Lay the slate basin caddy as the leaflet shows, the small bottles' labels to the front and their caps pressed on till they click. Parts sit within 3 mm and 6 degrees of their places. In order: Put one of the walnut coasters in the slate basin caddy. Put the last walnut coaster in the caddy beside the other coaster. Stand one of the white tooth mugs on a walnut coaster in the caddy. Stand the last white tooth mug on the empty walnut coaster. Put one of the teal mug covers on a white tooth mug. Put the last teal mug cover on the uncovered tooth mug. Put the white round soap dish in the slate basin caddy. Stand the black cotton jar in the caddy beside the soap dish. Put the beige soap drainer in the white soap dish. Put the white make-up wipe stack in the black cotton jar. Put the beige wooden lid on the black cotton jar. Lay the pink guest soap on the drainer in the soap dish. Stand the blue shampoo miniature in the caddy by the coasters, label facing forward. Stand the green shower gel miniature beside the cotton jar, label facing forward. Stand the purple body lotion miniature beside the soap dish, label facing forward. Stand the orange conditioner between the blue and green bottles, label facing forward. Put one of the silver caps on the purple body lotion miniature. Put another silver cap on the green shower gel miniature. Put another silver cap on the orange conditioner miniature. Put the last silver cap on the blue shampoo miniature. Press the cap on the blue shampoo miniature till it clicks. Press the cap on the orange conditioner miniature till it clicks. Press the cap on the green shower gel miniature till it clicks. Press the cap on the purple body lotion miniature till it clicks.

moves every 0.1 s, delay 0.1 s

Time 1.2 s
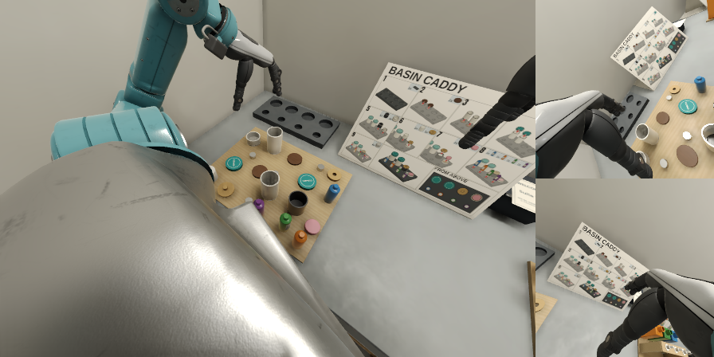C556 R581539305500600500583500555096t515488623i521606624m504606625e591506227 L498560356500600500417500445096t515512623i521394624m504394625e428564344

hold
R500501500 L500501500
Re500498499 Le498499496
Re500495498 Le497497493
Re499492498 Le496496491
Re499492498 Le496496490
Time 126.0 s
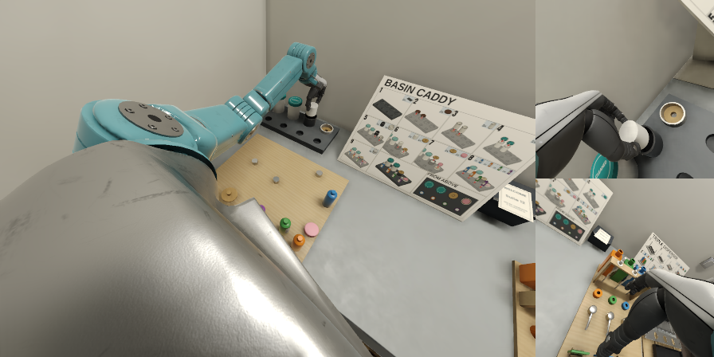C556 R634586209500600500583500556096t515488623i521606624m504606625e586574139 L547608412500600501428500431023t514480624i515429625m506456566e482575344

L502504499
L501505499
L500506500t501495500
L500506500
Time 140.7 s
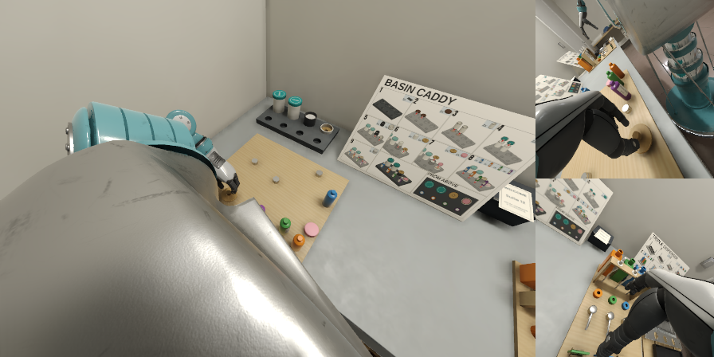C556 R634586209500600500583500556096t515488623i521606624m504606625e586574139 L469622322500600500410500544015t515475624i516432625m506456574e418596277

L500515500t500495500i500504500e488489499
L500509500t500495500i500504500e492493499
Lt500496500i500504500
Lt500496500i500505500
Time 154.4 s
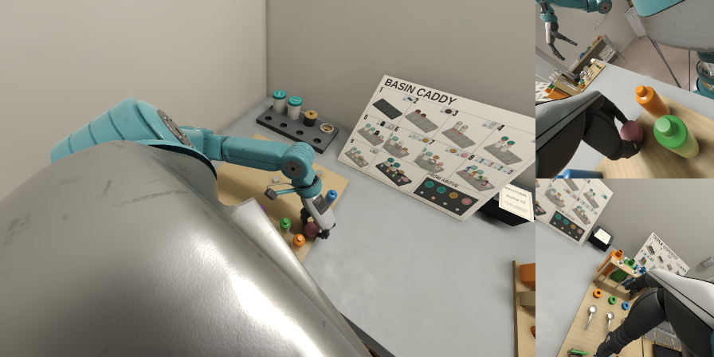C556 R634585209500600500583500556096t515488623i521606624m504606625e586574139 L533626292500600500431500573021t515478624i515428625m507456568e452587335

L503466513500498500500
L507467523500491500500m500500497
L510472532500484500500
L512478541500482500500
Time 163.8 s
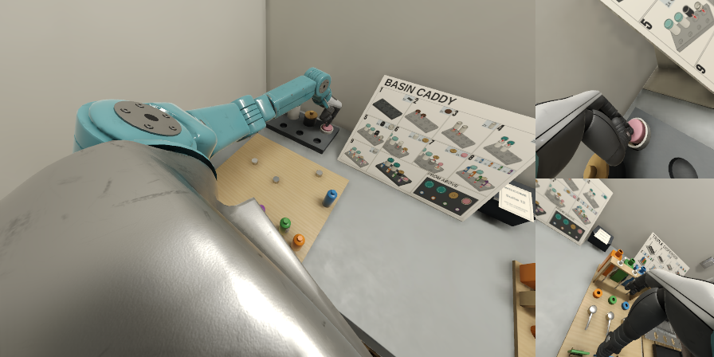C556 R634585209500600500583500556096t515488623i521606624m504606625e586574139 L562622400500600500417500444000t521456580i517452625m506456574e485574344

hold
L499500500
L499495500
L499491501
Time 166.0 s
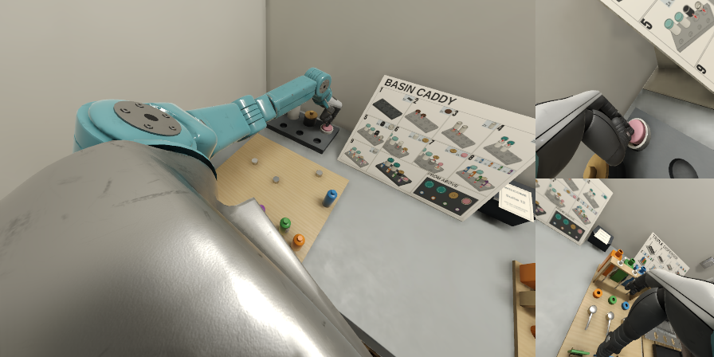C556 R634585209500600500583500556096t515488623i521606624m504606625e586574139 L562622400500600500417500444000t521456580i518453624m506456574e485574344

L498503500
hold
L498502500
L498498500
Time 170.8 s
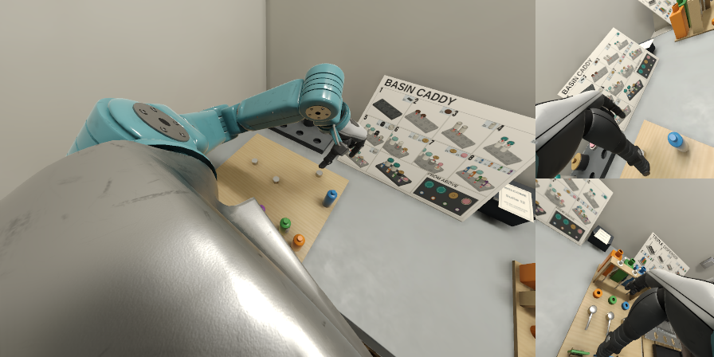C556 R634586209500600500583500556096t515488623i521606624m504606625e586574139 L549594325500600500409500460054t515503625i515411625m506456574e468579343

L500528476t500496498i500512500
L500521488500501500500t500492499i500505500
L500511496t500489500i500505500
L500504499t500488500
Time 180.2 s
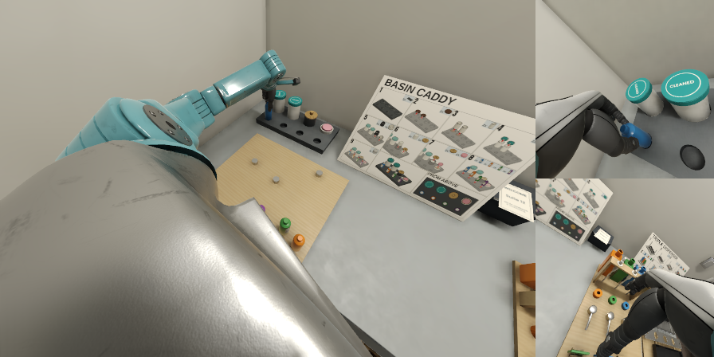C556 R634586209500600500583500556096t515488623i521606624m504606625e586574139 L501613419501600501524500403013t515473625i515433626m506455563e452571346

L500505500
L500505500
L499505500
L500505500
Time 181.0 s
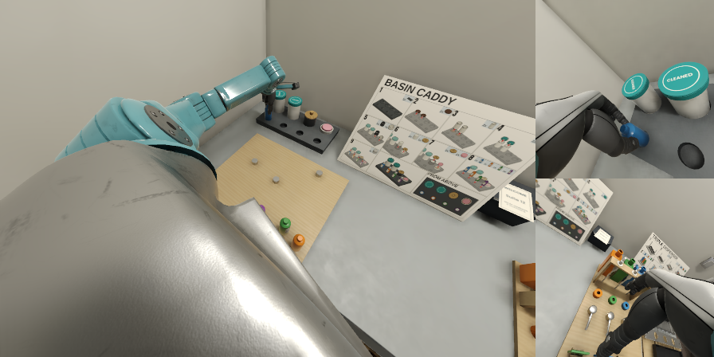C556 R634585209500600500583500556096t515488623i521606624m504606625e586574139 L501617419501600501524500403013t515473625i515433626m506455563e452572345

L500500500t500495499i501505499
Lt501500500i500501500
Lt500501500i500499500
Lt500502500i500498500
Lt500502500i500498500
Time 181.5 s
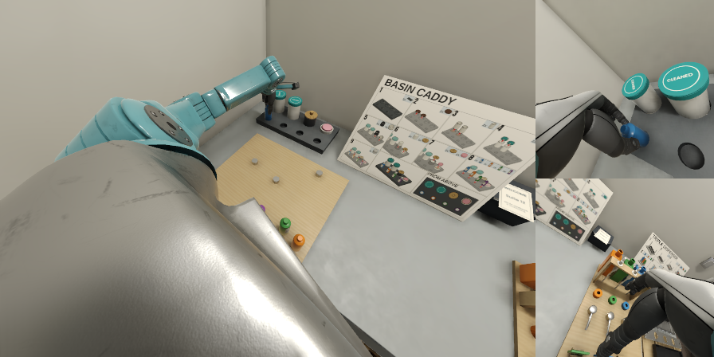C556 R634586209500600500583500556096t515488623i521606624m504606625e586574139 L501617419501600501524500403016t515475625i515431626m506455563e452572345

Lt500503500i500497500
Lt500506500i500495500m500501504
Lt500505500i500496500m500501506
Lt500503500m500499507
Lm500500506
Lm500500506
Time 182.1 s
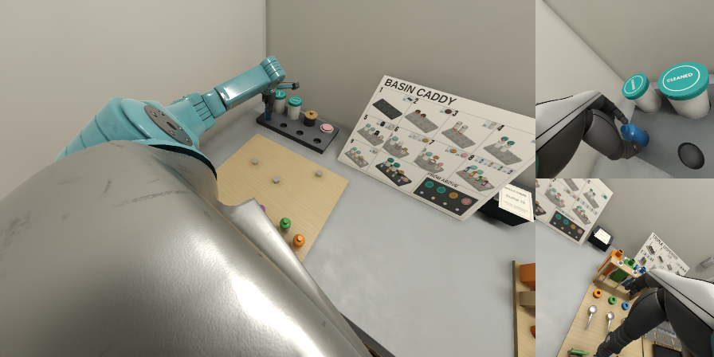C556 R634586209500600500583500556096t515488623i521606624m504606625e586574139 L501617419501600501524500403024t515480625i515426626m506456568e452572345

Lm500501504
Lm500500502
Lm500500501
L500500500500504500500
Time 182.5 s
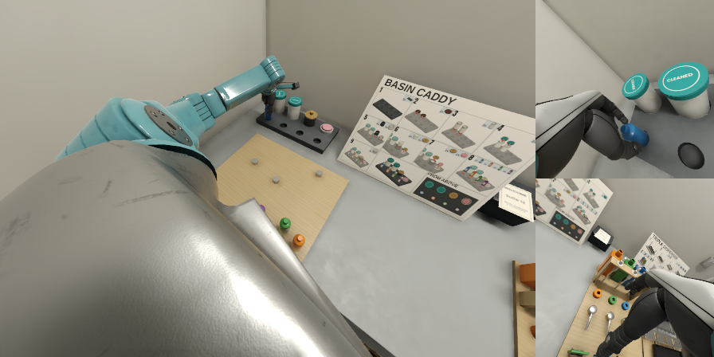C556 R634586209500600500583500556096t515488623i521606624m504606625e586574139 L501617419501600501524500403024t515480625i515426626m506456573e452572345

L500500500500511500500
L500500500500519500500
L500500500500528500500
L500500500500534500500
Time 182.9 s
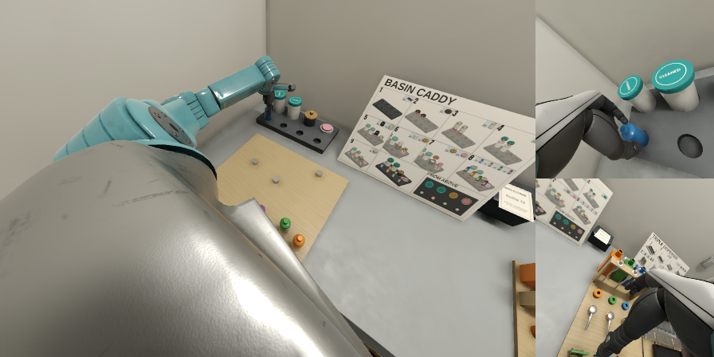C556 R634585209500600500583500556096t515488623i521606624m504606625e586574139 L501617419500600500503500400024t515480625i515426626m506456574e448571345

L499500500500536499500
L499500500499536499500
L500499500500535500500
L500500500501531500500
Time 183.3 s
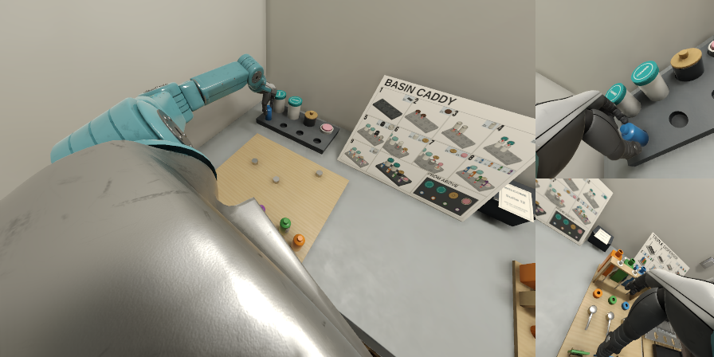C556 R634585209500600500583500556096t515488623i521606624m504606625e586574139 L501617419501600500453500412024t515480625i515426626m506456574e440566345

L500500500500525499500
L500499500500517499500
L501500500
hold
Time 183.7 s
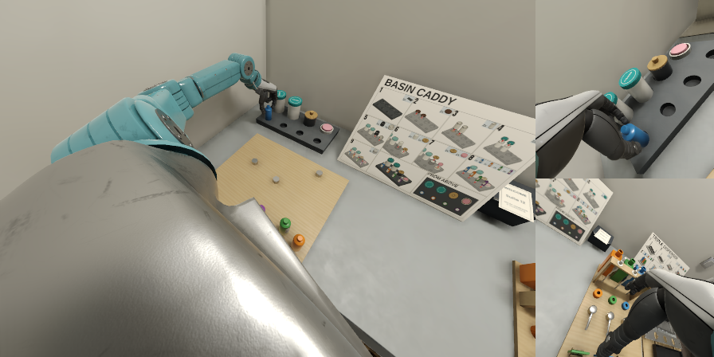C556 R634586209500600500583500556096t515488623i521606624m504606625e586574139 L501617419502600500429501430024t515480625i515426626m506456574e440565346

hold
Lt500494500i500507500
hold
Lt500493499i500507499
Lt500494499i500507499
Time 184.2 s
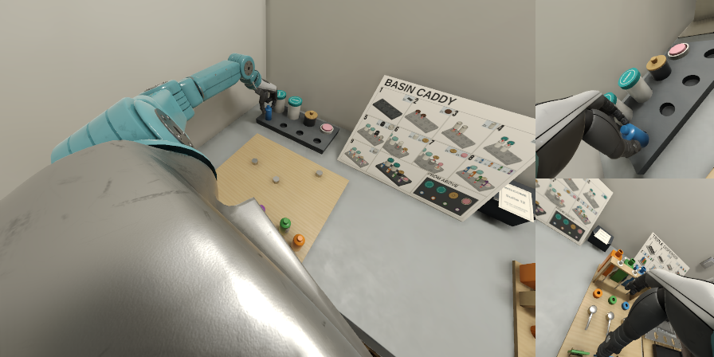C556 R634585209500600500583500556096t515488623i521606624m504606625e586574139 L501617419502600500428501431018t515477625i515430626m506456574e441565346

Lt500499500i500504500
Lt500497499i501505499
Lt500492498i501508498m500500497
Lt501490497i502509497
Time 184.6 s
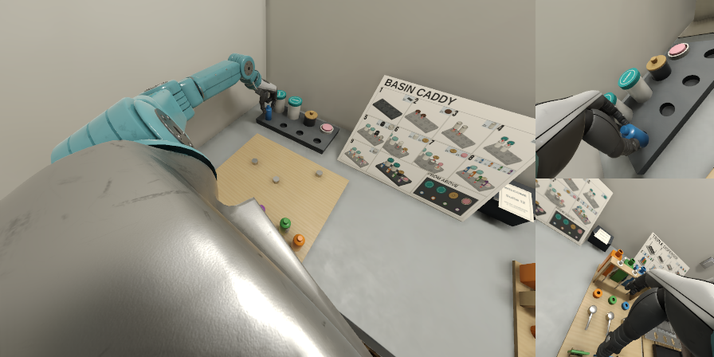C556 R634585209500600500583500556096t515488623i521606624m504606625e586574139 L502617419502600500428501431015t515475625i515433626m506456574e441565346

Lt501489498i501509498m500500497
Lm500500497
Lm500500497
Lt501491498m500500497
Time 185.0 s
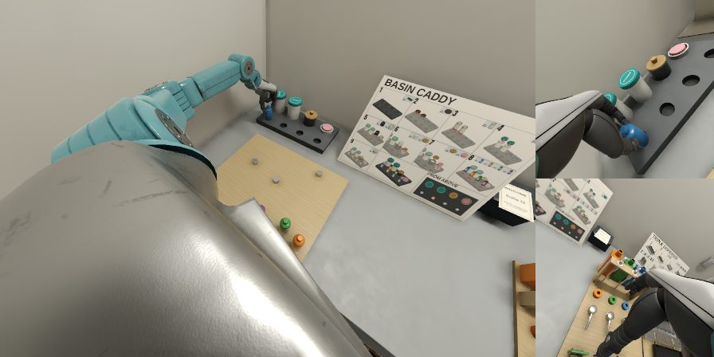C556 R634585209500600500583500556096t515488623i521606624m504606625e586574139 L502617419502600500428501431013t515474624i515434626m507456570e441565346

hold
Li501510497m500500497
hold
hold
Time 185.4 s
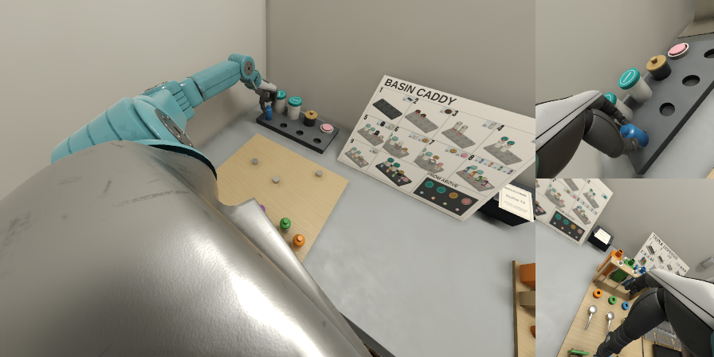C556 R634586209500600500583500556096t515488623i521606624m504606625e586574139 L502617419502600500428501431013t515474624i515434625m507456567e441565346

L499500500500492501500m500500497
L499500500499483501500
L500500500499474500500
L500501500500467500500m500499499
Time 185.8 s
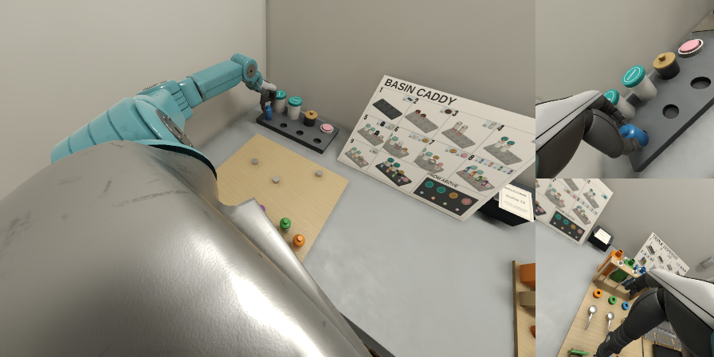C556 R634585209500600500583500556096t515488623i521606624m504606625e586574139 L501617419501600499440500420014t515474624i515434625m507456563e440564345

L500500500501463500500
L500500500501461500500
L500500500500461500500
L500500501500461500500
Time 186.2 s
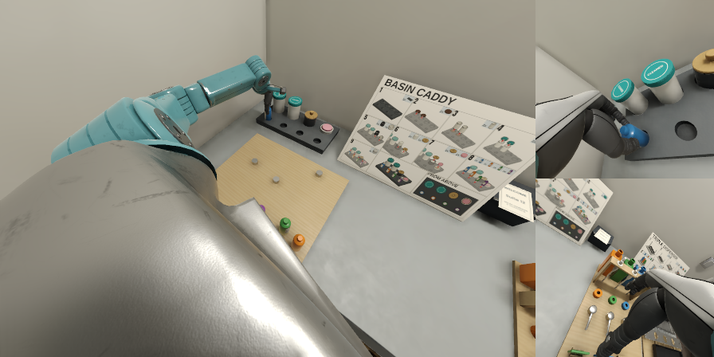C556 R634586209500600500583500556096t515488623i521606624m504606625e586574139 L501617419501600501490501401014t515474624i515434625m507455563e443567345

L500500501500462500500
L500500500500462500500
L500500500500462500500
L500500500500462500500
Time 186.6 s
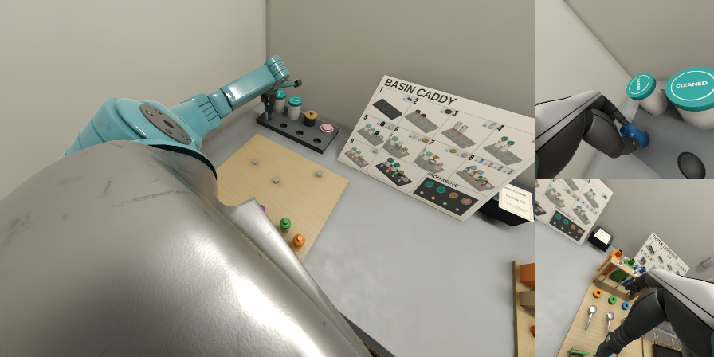C556 R634585209500600500583500556096t515488623i521606624m504606625e586574139 L501617420501600501544500410014t515474624i515434625m507455563e456573346

L500500500500462501500
L500500500500463501500
L501500500500470501500
L500500500500478500500
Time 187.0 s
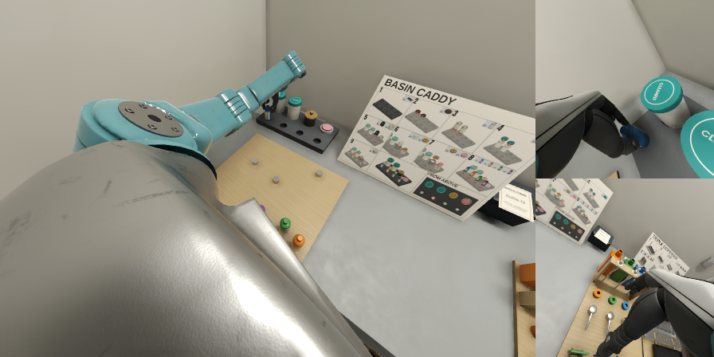C556 R634586209500600500583500556096t515488623i521606624m504606625e586574139 L501617420500600501584500446014t515474624i515434625m507455563e476571347

L500500499500488500500
hold
hold
hold
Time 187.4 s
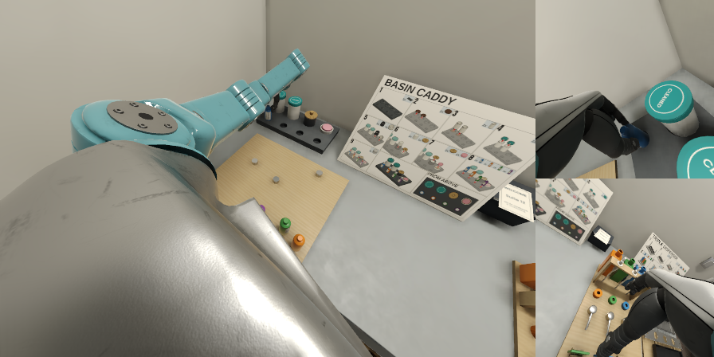C556 R634585209500600500583500556096t515488623i521606624m504606625e586574139 L501617419500600501591500460014t515474624i515434625m507455563e484567347

L499500501500507500500
L499500501500514500500
L499500500500522500500e466513500
L500500500500529500500
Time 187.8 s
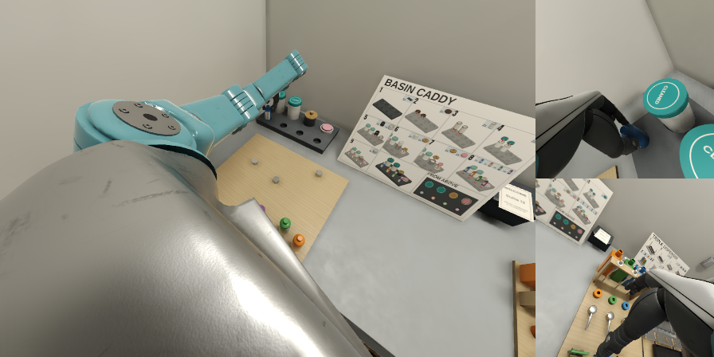C556 R634586209500600500583500556096t515488623i521606624m504606625e586574139 L501617420500600501585500447014t515474624i515434625m507455563e480570347

L500500499500532500500
L500500500500532500500
L500500500500531500500
L500500500500530500500
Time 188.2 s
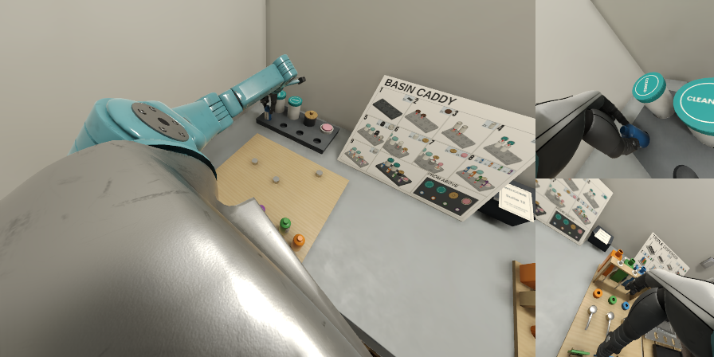C556 R634585209500600500583500556096t515488623i521606624m504606625e586574139 L501617420500600501553501415014t516474624i515434625m507455563e463573346

L500500500500525499500
L500500500500518499500
L500500500500510500500
hold
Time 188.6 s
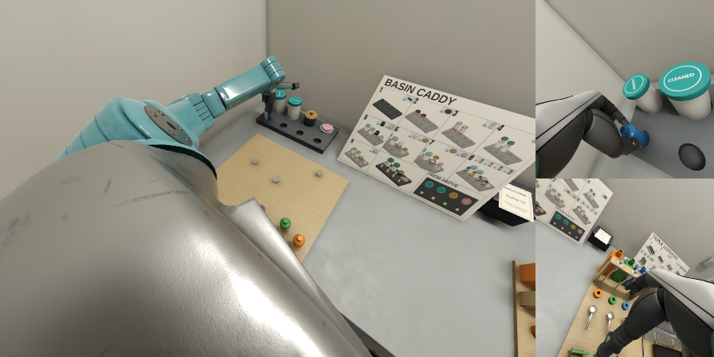C556 R634585209500600500583500556096t515488623i521606624m504606625e586574139 L501617420501600501524501403014t516474624i515434625m507455563e452572346

hold
L500500500500494499500
L500500500500488499500
L500500500499482500500
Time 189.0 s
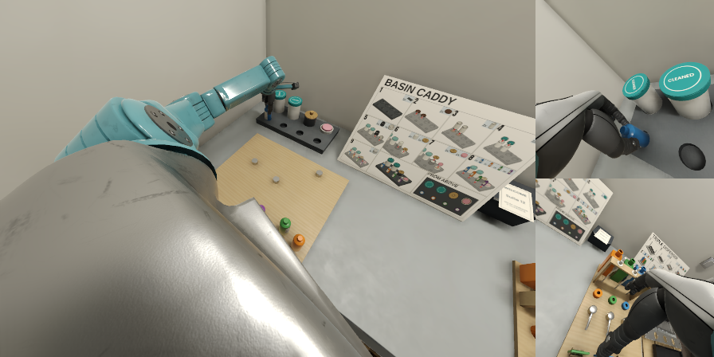C556 R634585209500600500583500556096t515488623i521606624m504606625e586574139 L501617420501600501526501404014t516474624i515434625m507455563e452572346

L500500500500478501500t499490498
L500500500500480501500
L500500500500485500500
hold
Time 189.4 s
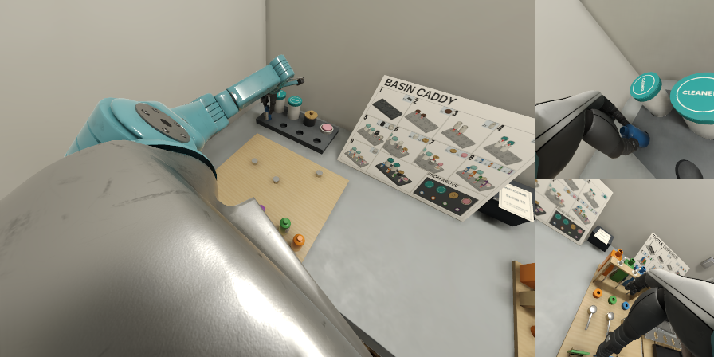C556 R634585209500600500583500556096t515488623i521606624m504606625e586574139 L501617420501600501552501415014t514474624i515434625m507455563e460574346

L500500500500498500500
hold
hold
R502492498 Lt501495499i501504499
R503484495 L500499500t501500500i500501500
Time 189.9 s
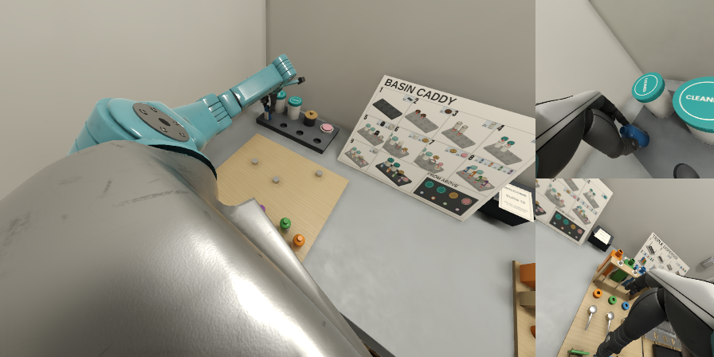C556 R634585209500600500583500556096t515488623i521606624m504606625e586574139 L501617420501600501556500417014t514474624i515434625m507455563e463574346

R505474493499500501500 Lt500501500i500499500
R505469491 Lt500502500i500499500
R505472492500500500500 Lt500502500i500498500
R504481495 L500498500t500503500i500497500
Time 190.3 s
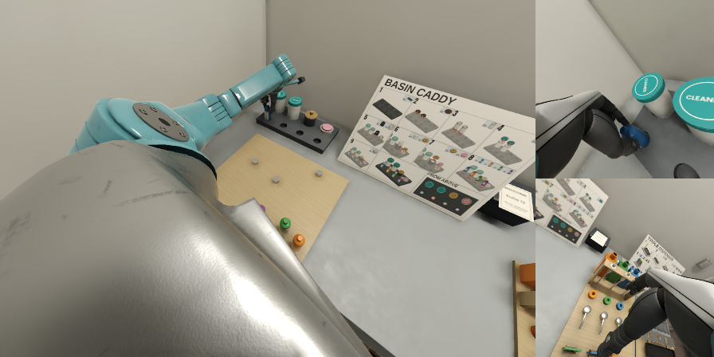C556 R636576207499600499583501556096t515488623i521606624m504606625e590569140 L501617420501600501555500417017t515476625i515432625m507455563e463574346

R502490497 L500490500t500504500i500495500m500501504
L500481500t500501500i500498500m500502507
L501473498t500504500i500495500m500501509e497489505
L503469496500502500500
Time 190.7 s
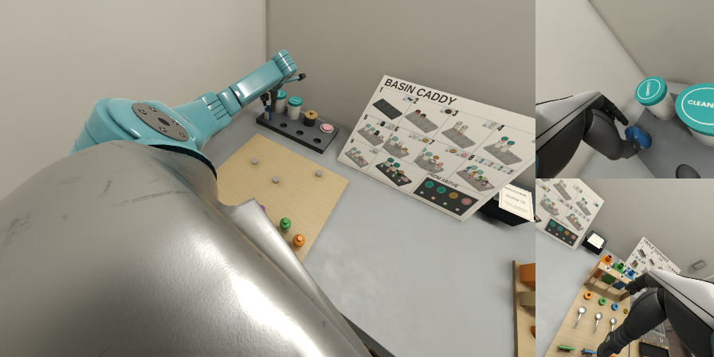C556 R637570205500600500583500556096t515488623i521606624m504606625e591566140 L501613420501600501555500417021t514479625i515428625m507456566e462573347

L507476492500509500500m500499505
L510486488500515500500t501501500
L514492482500518501500
L518494477500519501500
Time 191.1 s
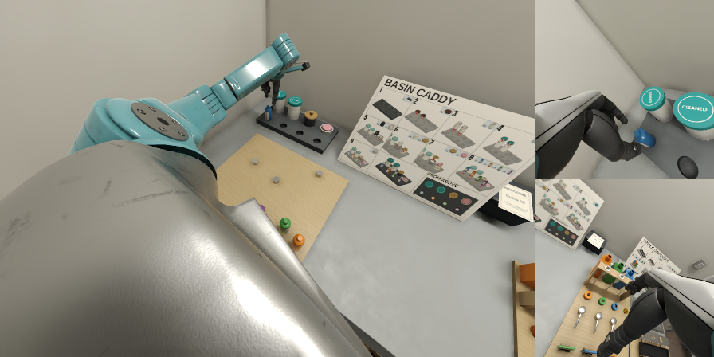C556 R637571205500600500583500556096t515488623i521606624m504606625e591566140 L504603416501600501545501411026t514482625i515425625m507456574e459570348

L523495471499519500500
L526496467499519500500
L528498465499518500500
L529500464499517500500e499503498
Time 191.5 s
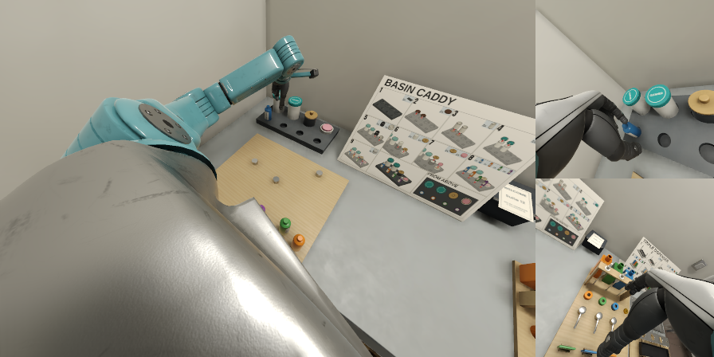C556 R637571205500600500583500556096t515488623i521606624m504606625e591566140 L513600405500600501519501402026t515482625i515425625m507456574e454571347

L527500466500517500500
L524500469500518500500
L523500471499519500500
L523500472499519500500
